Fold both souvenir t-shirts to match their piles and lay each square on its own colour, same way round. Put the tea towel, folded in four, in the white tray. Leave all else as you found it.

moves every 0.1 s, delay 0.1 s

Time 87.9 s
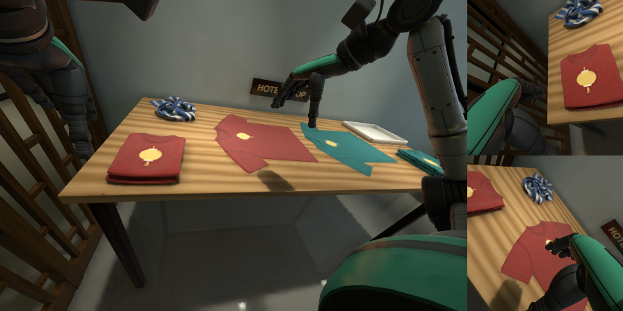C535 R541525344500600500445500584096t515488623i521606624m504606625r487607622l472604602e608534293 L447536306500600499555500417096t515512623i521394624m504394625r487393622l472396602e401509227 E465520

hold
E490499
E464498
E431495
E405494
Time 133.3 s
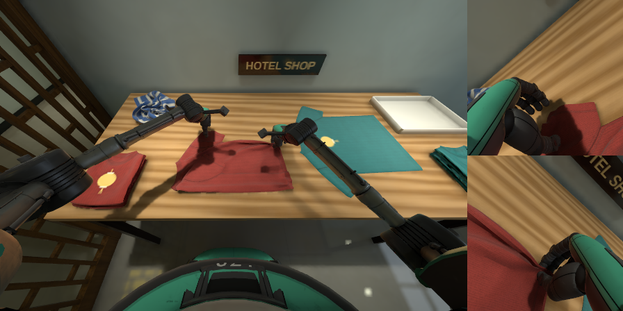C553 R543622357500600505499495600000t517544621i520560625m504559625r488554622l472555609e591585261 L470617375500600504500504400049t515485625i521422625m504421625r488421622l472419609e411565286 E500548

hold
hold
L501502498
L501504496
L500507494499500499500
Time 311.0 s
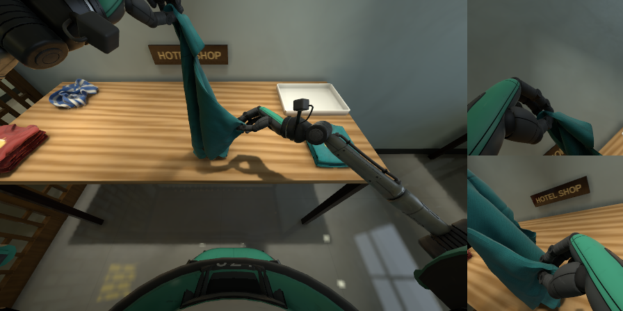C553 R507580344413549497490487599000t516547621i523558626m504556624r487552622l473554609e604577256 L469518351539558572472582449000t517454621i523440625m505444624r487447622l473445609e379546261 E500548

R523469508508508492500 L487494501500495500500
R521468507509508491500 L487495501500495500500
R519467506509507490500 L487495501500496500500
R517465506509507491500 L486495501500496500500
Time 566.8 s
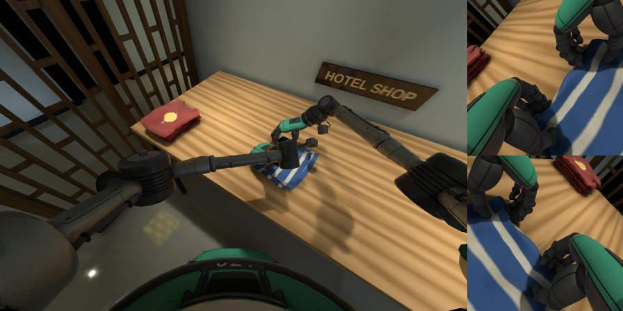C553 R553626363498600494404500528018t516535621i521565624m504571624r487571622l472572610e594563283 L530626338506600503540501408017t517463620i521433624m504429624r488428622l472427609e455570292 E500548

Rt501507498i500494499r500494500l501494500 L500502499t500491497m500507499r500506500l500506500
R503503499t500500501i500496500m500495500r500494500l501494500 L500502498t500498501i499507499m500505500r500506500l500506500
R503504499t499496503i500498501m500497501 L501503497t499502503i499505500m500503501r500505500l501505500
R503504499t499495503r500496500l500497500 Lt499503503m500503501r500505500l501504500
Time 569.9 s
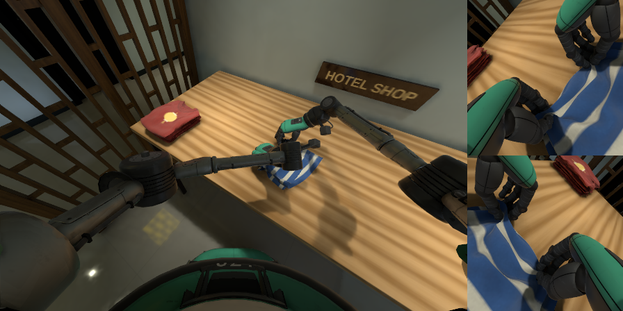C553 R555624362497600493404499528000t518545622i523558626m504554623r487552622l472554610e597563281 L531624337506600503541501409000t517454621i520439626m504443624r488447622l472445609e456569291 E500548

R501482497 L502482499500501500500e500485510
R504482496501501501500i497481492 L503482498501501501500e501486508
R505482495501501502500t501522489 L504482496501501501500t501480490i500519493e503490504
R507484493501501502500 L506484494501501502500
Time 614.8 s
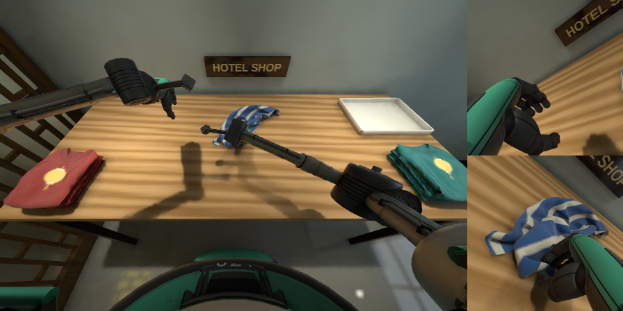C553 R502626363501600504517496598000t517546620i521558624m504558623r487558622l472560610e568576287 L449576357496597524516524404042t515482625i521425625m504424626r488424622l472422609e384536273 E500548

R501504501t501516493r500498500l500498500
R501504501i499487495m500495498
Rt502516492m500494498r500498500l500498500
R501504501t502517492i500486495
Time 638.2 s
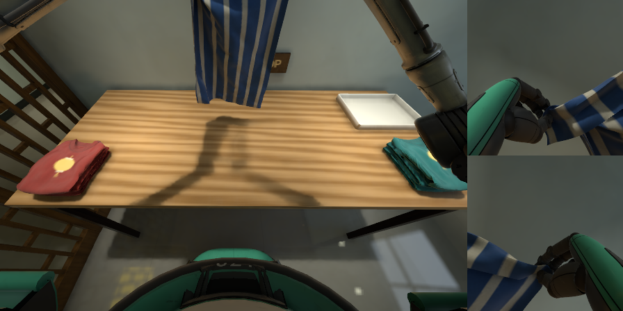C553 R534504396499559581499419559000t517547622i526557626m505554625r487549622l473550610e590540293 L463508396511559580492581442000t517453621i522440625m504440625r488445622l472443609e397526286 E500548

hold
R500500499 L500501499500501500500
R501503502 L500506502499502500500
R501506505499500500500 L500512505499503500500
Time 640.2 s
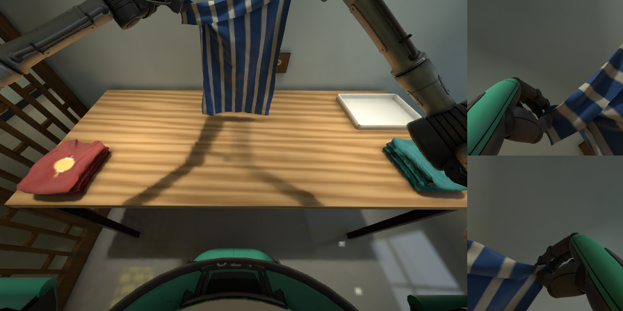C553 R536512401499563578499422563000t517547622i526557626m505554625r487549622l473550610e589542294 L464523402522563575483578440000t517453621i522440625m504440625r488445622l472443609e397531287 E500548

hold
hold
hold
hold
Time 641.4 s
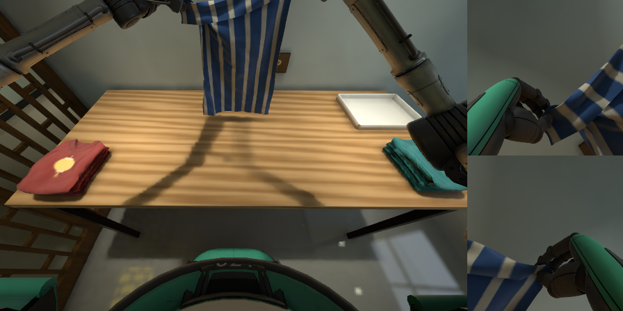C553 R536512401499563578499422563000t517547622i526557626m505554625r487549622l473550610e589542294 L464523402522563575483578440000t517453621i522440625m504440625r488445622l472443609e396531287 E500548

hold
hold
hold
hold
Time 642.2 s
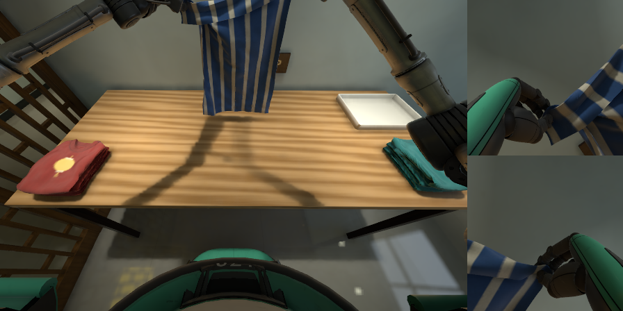C553 R536512401499563578499422563000t517547622i526557626m505554625r487549622l473550610e589542294 L464523402522563575483578440000t517453621i522440625m504440625r488445622l472443609e396531287 E500548

hold
hold
hold
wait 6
R500504499 L500504499500502500500
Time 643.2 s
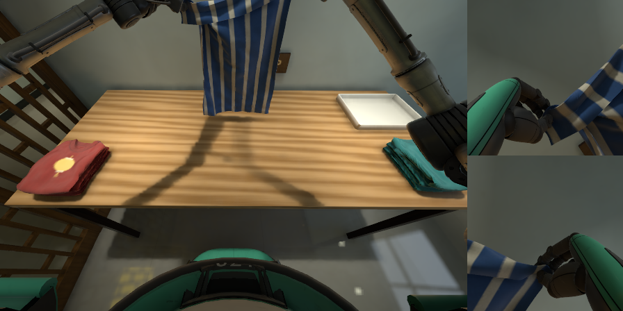C553 R536512401499563578499422563000t517547622i526557626m505554625r487549622l473550610e589542294 L464523402522563575483578440000t517453621i522440625m504440625r488445622l472443609e396531287 E500548

R500510498 L499510498500503500500
R500516495 L499516496499504501500
R500519493499500500500 L499519493499505501500e492502493
R501519490498500500500 L500519489498504501500
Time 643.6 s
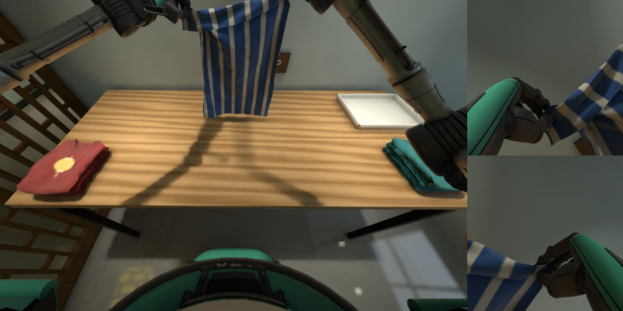C553 R536518400499563577499423563000t517547622i526557626m505554625r487549622l473550610e590546293 L464529400525564573478577440000t517453621i522440625m504440625r488445622l472443609e394532285 E500548

R503518487497500500500 L502517486497504501500
R505514484496500500500e513503490 L505515484496503501500
R507513482495500500500e514500490 L506513483496503501500
R508510481495500500500 L508510482496502502500
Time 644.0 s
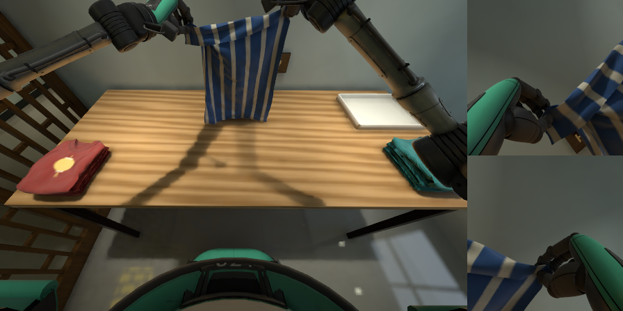C553 R538525393499567574499426567000t517547622i526557626m505554625r487549622l473550610e595548289 L466536393528567568475574437000t517453621i522440625m504440625r488445622l472443609e391533282 E500548

R508509481495500500500 L508509481495501502500
R508506481494500500500 L509505481495500502500
R509505480494500499500 L509504481494500502500
R509505479494500499500 L510504481494500502500
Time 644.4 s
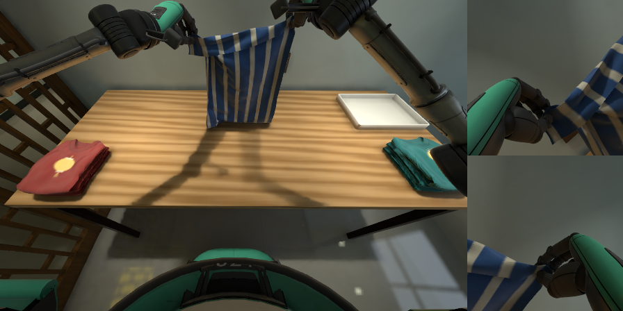C553 R541529385499573569499431573000t517547622i526557626m505554626r487549622l473550610e601548284 L469540385526573563472568432000t517453621i522440625m504440625r488445622l472443609e389532280 E500548

R509505479493500500500 L509504481494500503500
R507505479493500500500 L507504481494500503500
R506505479493500500500 L506505481494500503500
R505506479493500500500 L505506480494499502500
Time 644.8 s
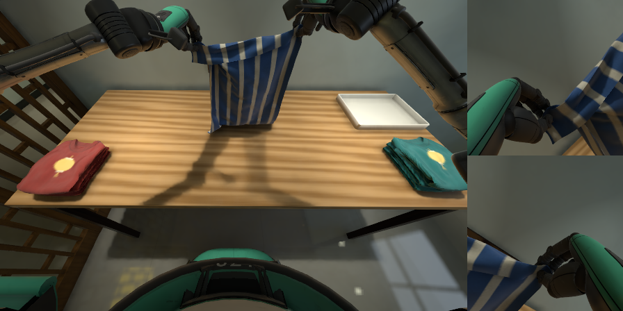C553 R544532376499579561499439579000t517547622i526557626m505554626r487549622l473550610e606548280 L472542377523579557470561427000t517453621i522440625m504440625r488445622l472443609e388530279 E500548

R504506479493500500500e510494491 L505506480494498502500e498493497
R504506479493500500500 L504505480493497503500
R503505479493500500500 L504505480493496503500
R502505483494500499500 L503506484495497502500
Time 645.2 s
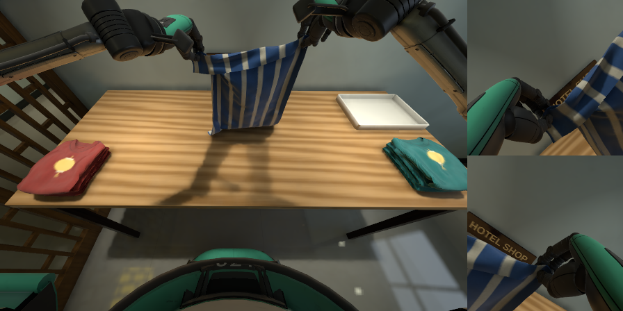C553 R546535366499584554499446584000t517547622i526557626m505554626r487549622l473550610e610546276 L474545368517585550471553420000t517453621i522440625m504440625r488445622l472443609e387528278 E500548

R501504488496500499500 L502503489496498501500
L500502494
R500500498499500500500
L500500500
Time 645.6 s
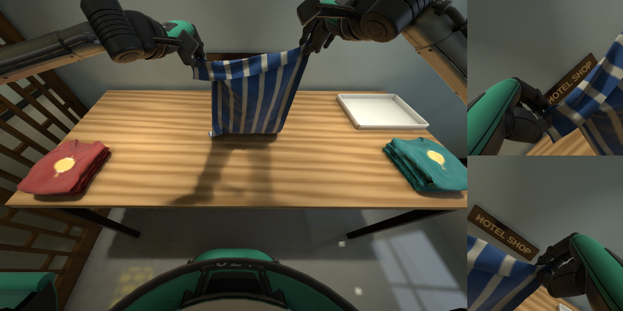C553 R546536363500586550499450586000t517547622i526557626m505554626r487549622l473550610e611546275 L474546365516587547473550418000t517453621i522440625m504440625r488445622l472443609e387528278 E500548

hold
hold
hold
hold
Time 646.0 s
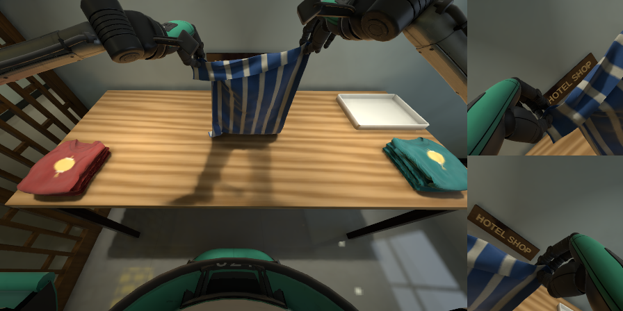C553 R546536363500586550499450586000t517547622i526557626m505554626r487549622l473550610e610545275 L474546365516587547472550418000t517453621i522440625m504440625r488445622l472443609e387528278 E500548

hold
hold
hold
hold
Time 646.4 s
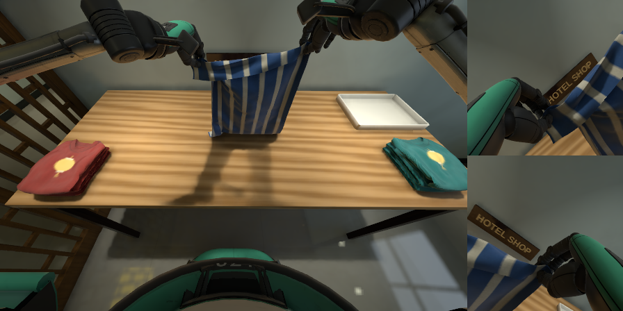C553 R546536363500586550499450586000t517547622i526557626m505554626r487549622l473550610e610545275 L474546365516587547472550418000t517453621i522440625m504440625r488445622l472443609e387528278 E500548

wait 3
R500501495499500500500 L500501495499499501500
R500503489497500500500 L501503489497499501500
R500505483495500500500 L501506483496499501500
R501507479494500500500 L501508479495499502500
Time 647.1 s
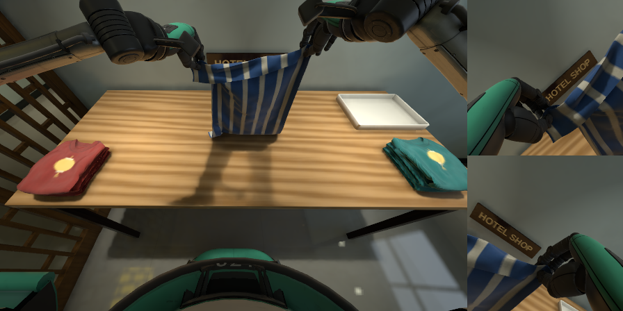C553 R546537359500588547499453588000t517547622i526557626m505554626r487549622l473550610e611545274 L474548361514588545473547416000t517453621i522440625m504440625r488445622l472443609e387528277 E500548

R500509477493500500500 L500510477493499502500
R500510477493500500500 L501510477493499502500
R500511478492500500500 L501511478493498502500
R500512478492500500500 L501512479493498502500
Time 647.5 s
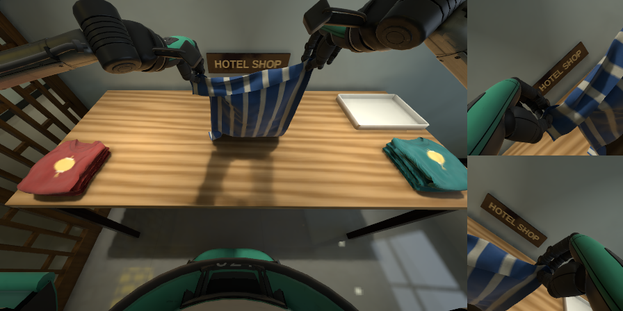C553 R546542349499593538499462593000t517547622i526557626m505554626r487549622l473550610e614545271 L475552351511592536474538411000t517453621i522440625m504440625r488445622l472443609e386528276 E500548

R500512479492500500500 L500513479493498502500
R500512479492500500500m500491495e506496492 L500513479492498502500e498497500
R500513479492500500500 L500514480492498502500e500497500
R500514480492500499500 L501514480493498502500e499500500
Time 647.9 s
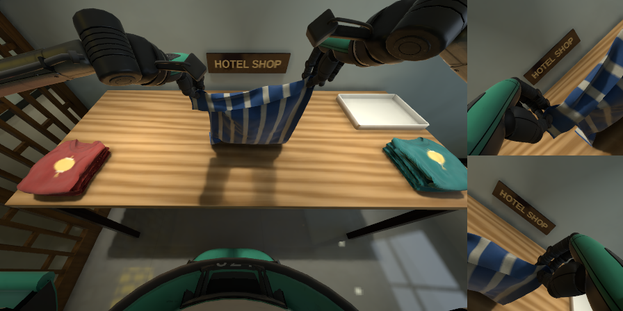C553 R546547340499596528499472596000t517547622i526557626m504554626r487549622l473550610e616544268 L474558342507596527475528407000t517453621i522440625m504440625r488445622l472443609e385527275 E500548

R500516481492499499500 L501515481493498502500e501501501
R500516482493499500500 L500516482492498502500
R500518483493500500500 L500519483492498502500
R500519485492500500500 L500520484493498502500
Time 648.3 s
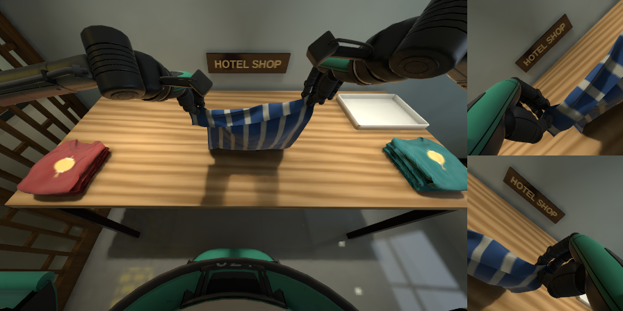C553 R546555332500598517498483598000t517547622i526557626m504554626r487549622l473550610e618544264 L474566334504599516478517404000t517453621i522440625m504440625r488445622l472443609e385528275 E500548

R500520487493500500500 L501520486493498502500
R500521488493500500500 L501521488494498502500
R500523490494500500500 L500523490494499501500
R500524492495500500500 L500524491495499501500
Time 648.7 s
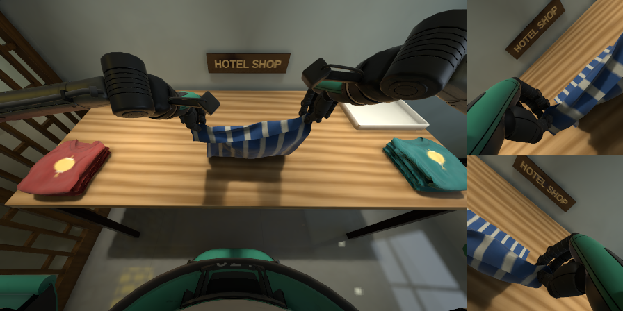C553 R546564326500600507498493600000t517547621i526557626m504554626r487549622l473550610e619545261 L475575328502600507480508402000t517453621i522440625m504440625r488445622l472443609e386531276 E500548

R500524495497500500500 L500524493497499501500
R500523497498500500500 L500524495498500501500e501506501
R500520499 L500520498e500504500
R500514499499500500500 L500514499499500500500
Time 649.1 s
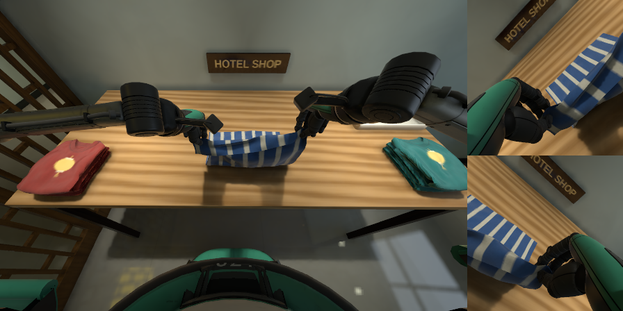C553 R546574324500600504498496600000t517547621i526557626m504554626r487549622l473550610e620547258 L474584326500600504480504402000t517453621i522440625m504440625r488445622l472443609e386534276 E500548

R500507499 L500507499
hold
R500500500 L500500500
hold
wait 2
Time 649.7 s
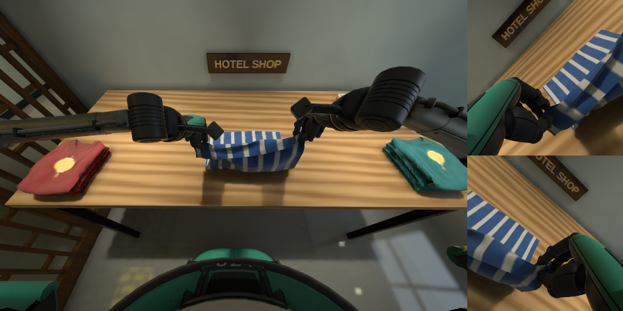C553 R546576324500600503498497600000t517547621i526557626m504554626r487549622l473550610e620547258 L474587326500600503480503402000t517453621i522440625m504440625r488445622l472443609e386535276 E500548

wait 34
R500502505 L500502504
R501505511 L501505508
R501509517 L502509512500499500500
R501512521 L502511515
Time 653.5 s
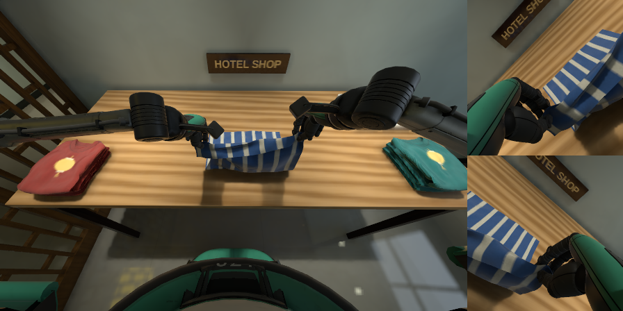C553 R546578328500600503498497600000t517547621i526557626m504554626r487549622l473550610e619549260 L475588328500600503481503402000t517453621i522440625m504440625r488445622l472443609e388536278 E500548

R501513522 L502512516
R502514522 L501512516501499499500
R502514522 L502512516
R501514521 L502512516500499500500
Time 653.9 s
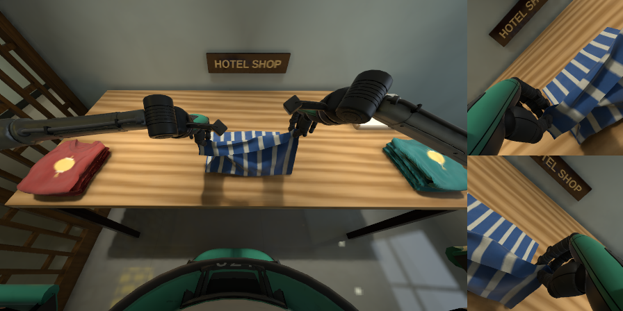C553 R547583337500600503498497600000t517547621i526557626m504554626r487549622l473550610e616553263 L475593335501600504482504402000t517453621i522440625m504440625r488445622l472443609e390538280 E500548

R501515521 L501513516500499500500
R501516521 L501513515500498500500
R502517520 L501513515
R502517519e494505508 L502512515501499500500e508502507
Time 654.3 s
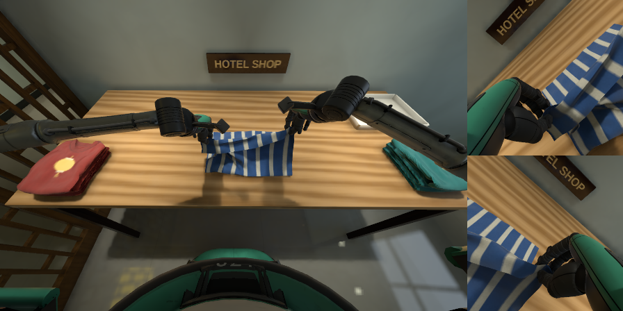C553 R547590346500600503498497600000t517547621i526557626m504554626r487549622l473550610e613557266 L476599341501600503484503401000t517453621i522440625m504440625r488445622l472443609e393541283 E500548

R501517519e493505508 L501513515501498500500
R501517520e492507508 L501513515
R501517520e491507507 L501512515500499500500
R501517519 L501513514500499500500
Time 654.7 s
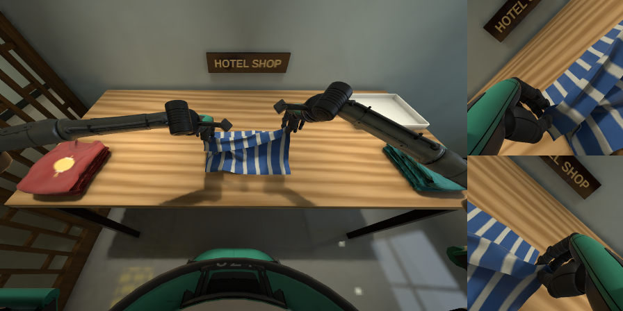C553 R548597354500600503498497600000t517547621i526557626m504554626r487549622l473550610e610559269 L477604348501600504486504401000t517453621i522440625m504440625r488445622l472443609e397542286 E500548

R501517519 L501512515500498500500
R501518519 L501513515500498500500
R501518519 L501513514501498500500
R500518518 L501513513
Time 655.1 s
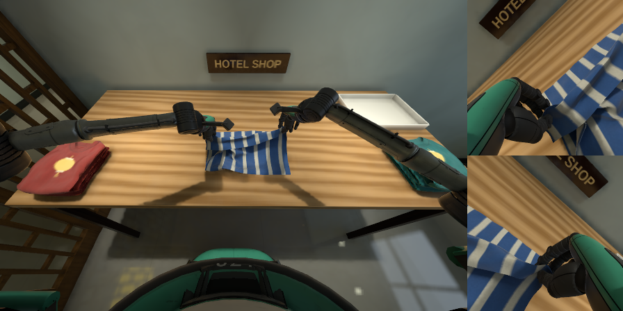C553 R548605363500600503498497600000t517547621i526557626m504554626r487549622l473550610e605562273 L477610355500600503488503401000t517453621i522440625m504440625r488445622l472443609e401545288 E500548

R500520516 L500513512500498499500
R500521513 L500512511
R500518510 L500511508500498500500
R500513507 L500507506
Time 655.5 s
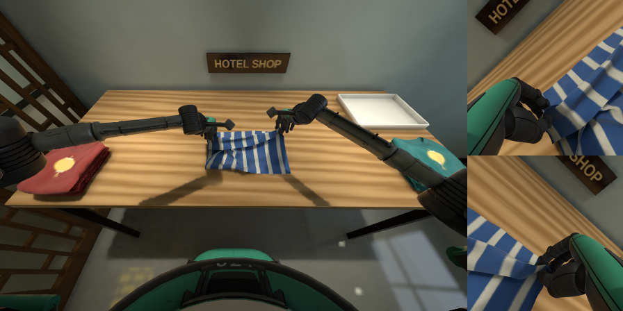C553 R549614369500600503498497600000t517547621i526557626m504554626r487549622l473550610e601565275 L477616359501600503490503401000t517453621i522440625m504440625r488445622l472443609e404547290 E500548

L500503503
R500502500
L500500499
hold
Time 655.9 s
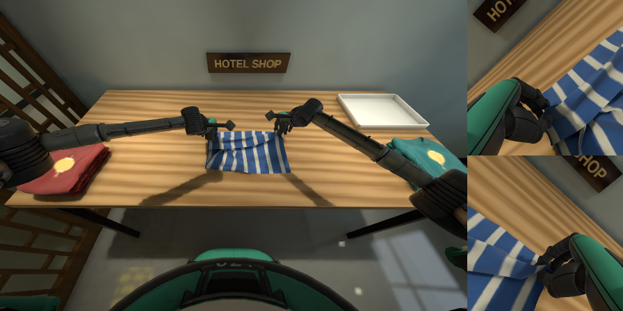C553 R549617371500600503498497600000t517547621i526557626m504554626r487549622l473550610e600566275 L477617361501600503491503400000t517453621i522440625m504440625r488445622l472443609e404548290 E500548

R500499500
hold
hold
R500498500
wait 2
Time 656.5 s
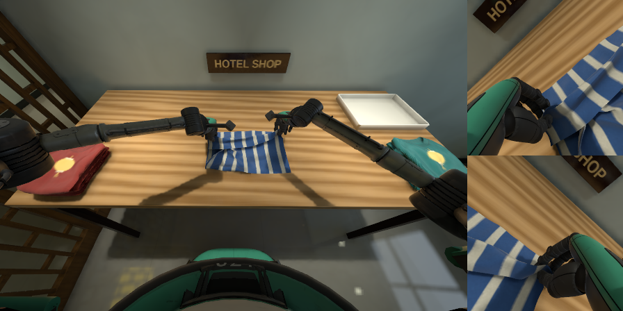C553 R549616371500600504498496600000t517547621i526557626m504554626r487549622l473550610e600566275 L477617360501600503491503400000t517453621i522440625m504440625r488445622l472443609e404548290 E500548

hold
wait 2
R499502500500501500500 L500501500
R499506501 L500503500501500500500
R500509501501500500500 L499506500501499500500
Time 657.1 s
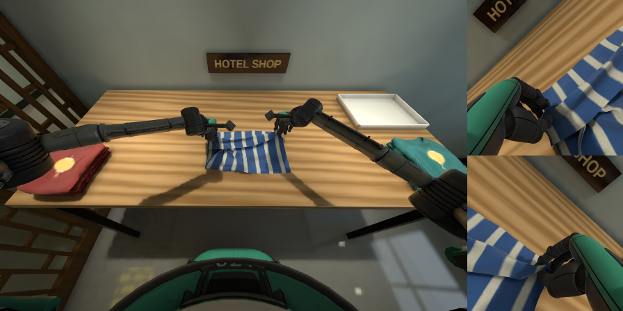C553 R548617371500600503499497600000t517547621i526557626m504554626r487549622l473550610e599566276 L477618361501600504491504400000t517453621i522440625m504440625r488445622l472443609e404548290 E500548

R500511502 L499508500501499500500
R500510501501500500500 L500507501501499500500
R500507501t502522489i494482492 L500505501
R501503502t501514494i494486494m500495497r500503500l499503500 L500502502t501489495i498512496m500505498r500498500l500499500
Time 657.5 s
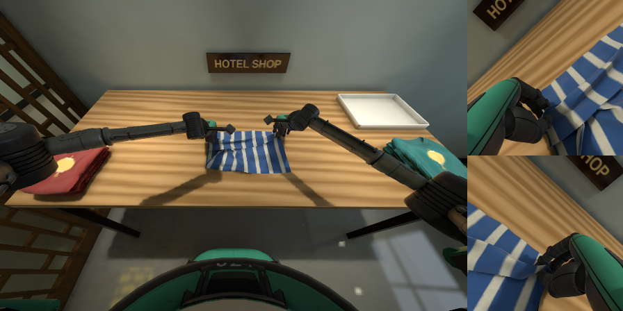C553 R548621372500600505499495600000t517547621i526557626m504554626r487549622l473550610e599568275 L477621361501600505493505400000t517453621i522440625m504440625r488445622l472443609e405550290 E500548

R500501504t499501500i495493497m500499499r500506500l500504499 L500500503t499503500i498505498m500502499r500495500l500496500
R499499506t499485503i497504499m500508500r500513501l499512500 L500499504t498518503i499494500m500494500r500489500l499489500
R499499506t500489503i498499499m501502500r500506500l500506500 L500499505t499515503i499499500m500499500r500495500l500495500
R500499505t500484502i498504499m501507499r500508500l500509500 L500499505t499518503i500492501m500493501r500493500l501493500
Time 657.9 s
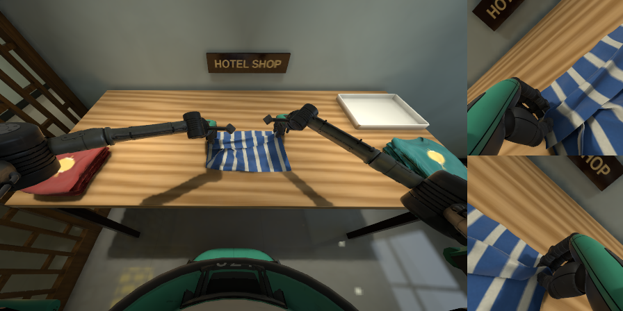C553 R548622374500600505499495600006t515538624i522559625m504559625r487559622l472559609e597568277 L477621363501600505492505400013t515466623i521438625m504437625r488437622l472435610e406550290 E500548

R501499505t500487501i499510500m500510500r500508499l500510500 L500499505t500512501i500492500m500492500r500492500l501492500
Rt500488500i500512500m500512500r500512500l501510500 Lm500493500
Rl500509500 Lt500503500
Rm500503500
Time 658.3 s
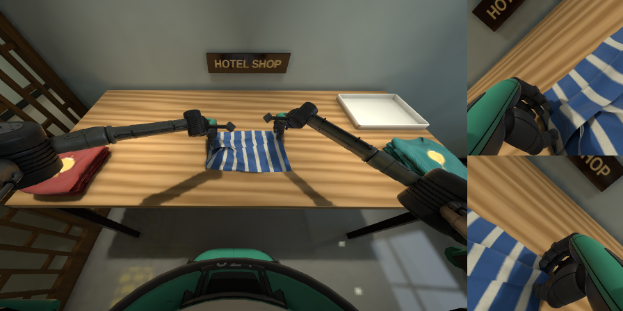C553 R549621375500600505499495600030t515524625i521570625m504570625r487570622l473570609e596568277 L477621364501600505493505400032t515477624i521430625m504430625r488429622l472427610e406550291 E500548

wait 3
R500500500
hold
hold
L501496498502500500500t500501500i500499500m500499500r500499500
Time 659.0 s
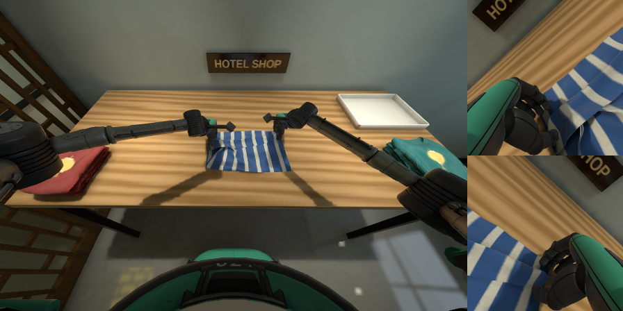C553 R549622375500600505499495600032t515523624i521571625m504570625r487571622l472573609e596568277 L477621364501600505493505400032t515477624i521430625m504430625r488429622l472427610e406550291 E500548

L501493497505500500500t500503500i500497500m500497500r500498500l500498500e496496499
R500500499 L500489494508500500500
L500488492509500499500m500497500r500498500l500497500
L500491490510500499500t500502500i500498500m500497500r500497500l500497500
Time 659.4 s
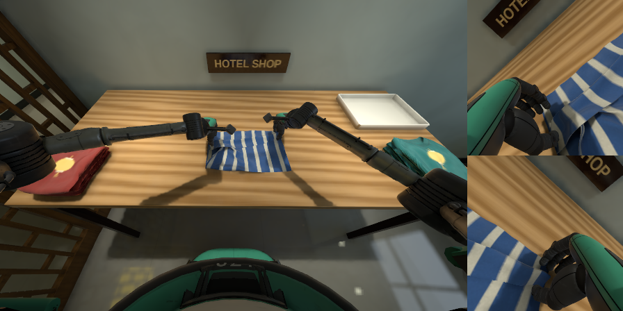C553 R549622375500600505499495600032t515523624i521571625m504570625r487571622l472573609e596568277 L477617362501599515493515401037t515479624i521427625m504427625r488427622l472425610e403549289 E500548

L500495489511500500500t500503500i500498500l500497500
L500498486511500500500t500503500i500497500m500498500r500497499l500497500
L500500484510500499500
L500501484510500499500r500499500
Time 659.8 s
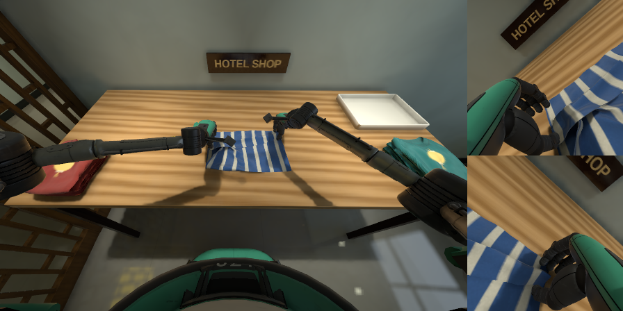C553 R549622375500600505499495600032t515523624i521571625m504570625r487571622l472573609e596568277 L478615357502595531493531405043t515482624i521424625m504424625r487424621l472421610e400552285 E500548

L500503485510500499500
L500509490508500499500
L500514495505500500500e502508498
L501514498503500500500
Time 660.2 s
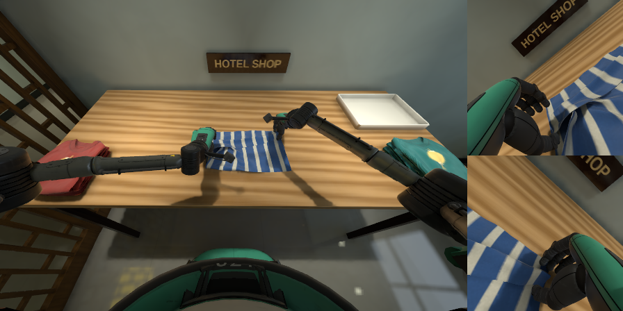C553 R549622375500600505499495600032t515523624i521571625m504570625r487571622l472573609e597568277 L478618353503591541493542409044t515482624i521424625m504424625r487423622l472421610e399556282 E500548

L501510499
L500505500
L500501500
hold
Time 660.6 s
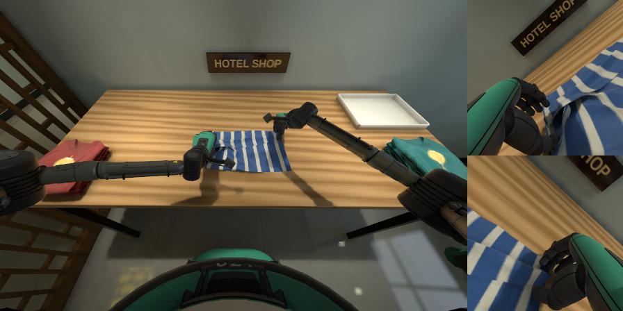C553 R549621375500600505499495600032t515523624i521571625m504570625r487571622l472573609e597568277 L478621353503590543493543410044t515482624i521424625m504424625r487423622l472421610e399558282 E500548

hold
L501500505
L501501511
L501501515
L501500515
